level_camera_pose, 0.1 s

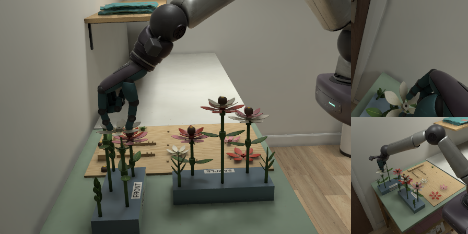R -133 291 789, -1 100 -7, -100 -1 -1, 14, tips 15 26 126, 15 66 127, 7 44 69, -10 40 61, -22 40 55. Base. Camera 532, -1 33 94, 100 4 0
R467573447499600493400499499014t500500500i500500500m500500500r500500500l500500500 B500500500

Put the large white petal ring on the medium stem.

R467573446499600493400499499000t501510498i501490498l501500500
